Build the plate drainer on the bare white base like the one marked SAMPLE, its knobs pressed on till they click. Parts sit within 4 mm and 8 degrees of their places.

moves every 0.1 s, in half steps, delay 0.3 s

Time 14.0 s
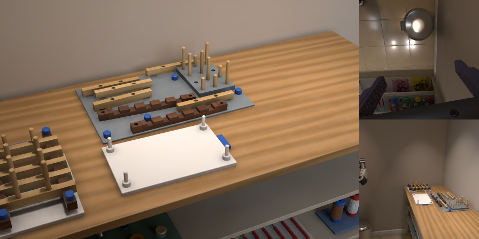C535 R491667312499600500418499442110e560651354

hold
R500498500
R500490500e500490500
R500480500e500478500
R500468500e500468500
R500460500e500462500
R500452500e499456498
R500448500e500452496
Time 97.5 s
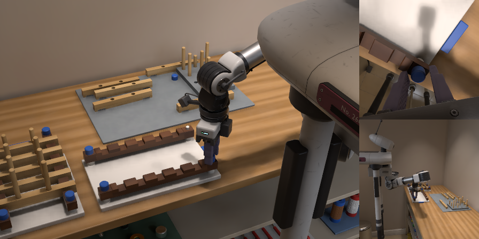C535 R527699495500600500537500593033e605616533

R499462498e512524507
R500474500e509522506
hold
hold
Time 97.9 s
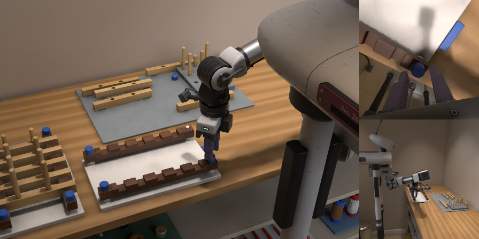C535 R527695495500600501537499593033e606616532

hold
B504501500
B516505500
B531511500
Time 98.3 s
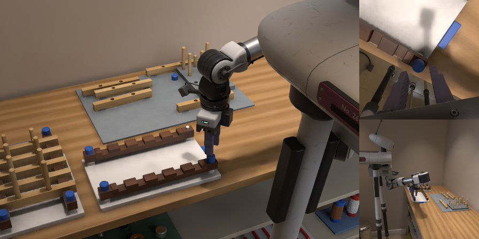C535 R527692495500600500537500593033e607618533

B543515500
B545515500
B539513500
B524508499
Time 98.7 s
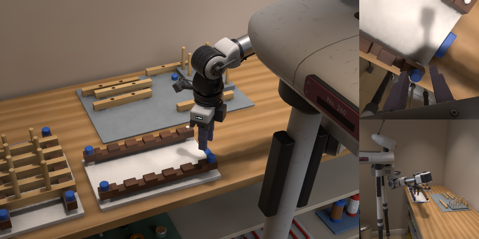C535 R521691501500600501537499593033e603618538

hold
hold
hold
hold
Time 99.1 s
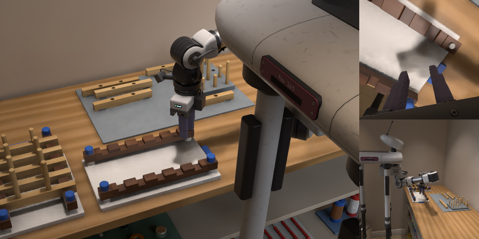C535 R511692513500600500538500593033e592618550

hold
hold
hold
R498488508500504500500
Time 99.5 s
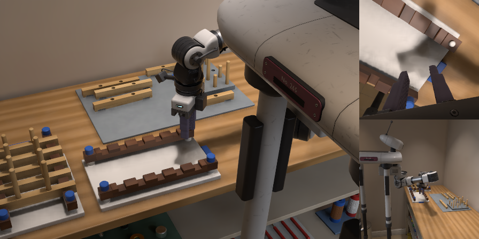C535 R512692512500600500538500593033e592618550

R497478521500510500507
R496478545500520500500
R494488564500530500500
R491498575500538500500
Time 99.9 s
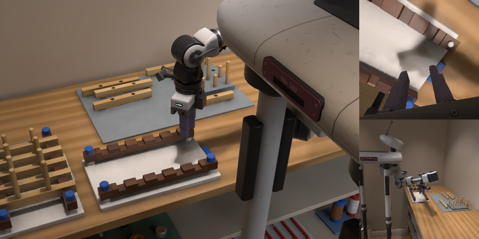C535 R511690513500600500539500592033e593618550

R491506575500538500500
R492510572500538500500
R492510569500538500500
R493510566502540499500
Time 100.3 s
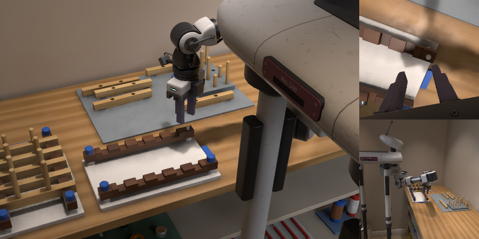C535 R510688526500600500558500581040e596617548

R493508566503540501500
R494508564501538502500
R492508562500538500500
R494510561500538500500
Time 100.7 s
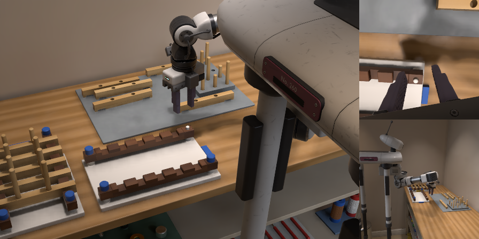C535 R509690540501600500579499562040e597617548

R494508561502538499500
R494508561500538500500
R491508560500538500500
R493510559501538502500
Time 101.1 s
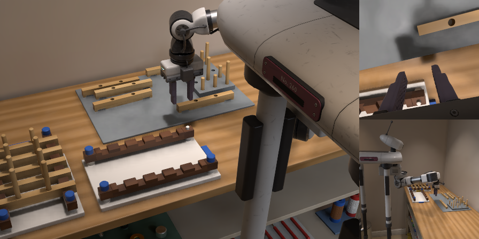C535 R507692553500600500592500538040e596618548

R493508559503538501500
R493508559502540499500
R491508560500538500500
R494508561500538500500
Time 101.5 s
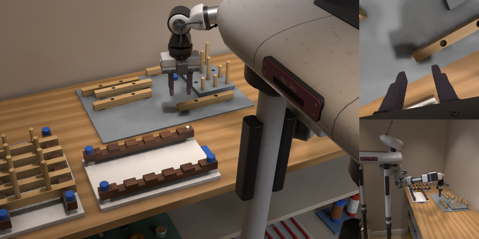C535 R506693566500600500599500511040e594619549

R494508561501538502500
R492508562503538501500
R494510564502538499500
R492510565500538500500
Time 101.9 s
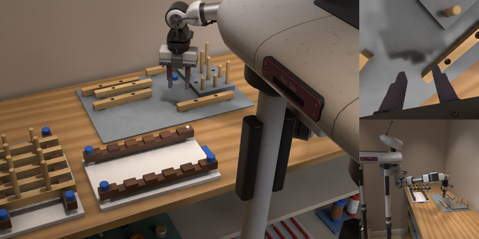C535 R505695578500600500599500484040e590620551

R492510565500540500500
R493508566502540499500
R492508569502538499500
R493510571501538502500
